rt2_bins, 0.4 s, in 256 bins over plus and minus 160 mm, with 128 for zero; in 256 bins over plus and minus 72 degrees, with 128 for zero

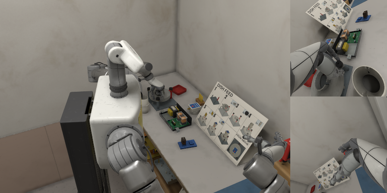R 577 -105 436, -7 97 -24, 99 4 -12, 104, tips 9 -10 133, 25 112 135, 7 113 135, -11 113 131. L 234 696 88, -2 0 -100, -92 38 2, 21, tips 14 -24 134, 16 -76 136, 7 -46 74, -11 -44 68. Base. Camera 145 -897 1165, 0 83 -55, 100 -3 -4

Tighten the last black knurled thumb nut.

0 128 128 128 128 128 128 0 128 128 128 128 128 128 128 128 128 128 128 128 129 127 128 128 128 209 206 128 127 128 128 129 128 128 128 130 128 128 129 128 128 128
